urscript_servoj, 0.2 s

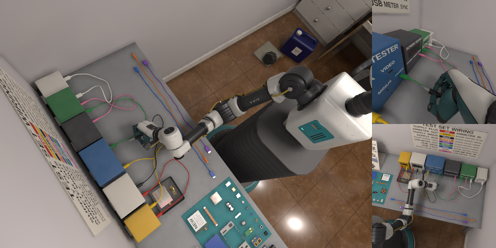R joints 21 18 83 -23 -84 104, 519 -474 57, 41 -8 -91, -17 -98 1, 3, tips 18 34 106, 18 58 108, 7 46 63, -10 43 56, -22 42 51. Torso joints 334. Base. Camera 679 -270 1118, -33 -9 -94, -71 68 18
servoj([0.3716, 0.3131, 1.4433, -0.4059, -1.4738, 1.8086])
rq_move(248)
set_thumb([0.018, 0.034, 0.106])
set_index([0.018, 0.058, 0.108])
set_middle([0.007, 0.046, 0.063])
set_ring([-0.010, 0.043, 0.056])
set_little([-0.022, 0.042, 0.051])
set_torso([0.334])
set_base([0.000, 0.000, 0.0000])

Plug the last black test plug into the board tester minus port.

servoj([0.3819, 0.2747, 1.4312, -0.3993, -1.3953, 1.7216])
rq_move(255)
set_thumb([0.019, 0.041, 0.103])
set_index([0.019, 0.050, 0.104])
set_little([-0.021, 0.042, 0.050])
set_base([0.000, 0.000, -0.0001])
